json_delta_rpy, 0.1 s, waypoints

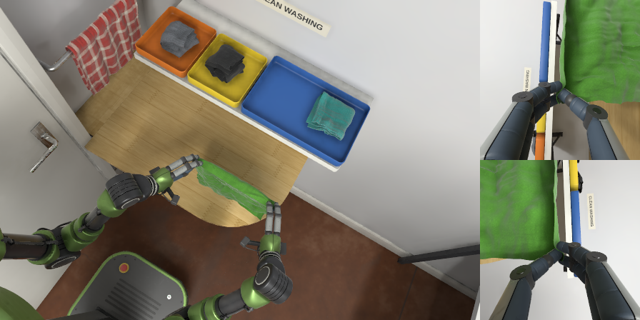R 549 -308 317, 91 40 -11, 9 5 99, 0, tips 0 -5 146, 12 4 147, -12 3 147. L 547 -42 318, 90 -43 -11, -10 5 -99, 0, tips 0 4 147, 12 -5 147, -12 -5 148. Base. Camera 246 -245 1284, 37 9 -93, 50 -86 11

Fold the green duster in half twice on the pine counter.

{"right": {"position": {"x": 0.2, "y": 0.9, "z": 0.8}, "thumb": {"thumb_x": 0.0, "thumb_y": 16.6, "thumb_z": -8.6}, "index": {"index_x": 0.0, "index_y": -13.3, "index_z": -6.8}, "middle": {"middle_x": 0.0, "middle_y": -13.3, "middle_z": -6.4}}, "left": {"position": {"x": 0.5, "y": -1.1, "z": 0.4}, "thumb": {"thumb_x": 0.0, "thumb_y": -19.2, "thumb_z": -10.4}, "index": {"index_x": 0.0, "index_y": 14.8, "index_z": -7.3}, "middle": {"middle_x": 0.0, "middle_y": 16.8, "middle_z": -7.9}}, "base": {"forward": -0.2, "left": 0.0, "turn_left": 0.0}}
